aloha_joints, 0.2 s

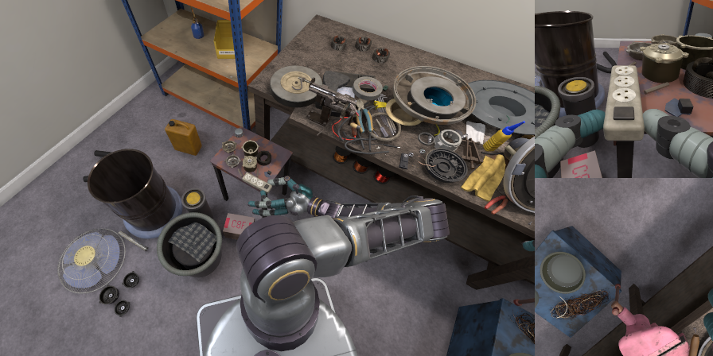R joints -20 39 1 84 -21 66 -59, 717 2 1017, 0 0 -100, 0 100 0, 202, tips 0 -119 232, 37 116 235, 0 116 235, -37 116 235. L joints 10 105 -49 92 -39 42 -99, 131 686 499, -70 67 -26, 69 72 0, 39, tips 0 35 231, 37 -124 233, 0 -32 234, -37 -124 232. Torso joints 7. Camera -9 68 1693, 11 49 -86, 98 -22 0
[0.173, 1.827, -0.859, 1.603, -0.679, 0.729, -1.727, 0.19, 0.000, 0.035, 0.231, 0.037, -0.124, 0.233, 0.000, -0.032, 0.234, -0.037, -0.124, 0.232, -0.357, 0.687, 0.013, 1.461, -0.369, 1.149, -1.026, 1.00, 0.000, -0.119, 0.232, 0.037, 0.116, 0.235, 0.000, 0.116, 0.235, -0.037, 0.116, 0.235, 0.007]

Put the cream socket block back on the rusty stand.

[0.173, 1.827, -0.859, 1.603, -0.679, 0.728, -1.726, 0.19, 0.000, 0.036, 0.231, 0.037, -0.125, 0.232, 0.000, -0.033, 0.234, -0.037, -0.124, 0.232, -0.357, 0.687, 0.013, 1.461, -0.369, 1.149, -1.026, 1.00, 0.000, -0.119, 0.232, 0.037, 0.116, 0.235, 0.000, 0.116, 0.235, -0.037, 0.116, 0.235, 0.007]
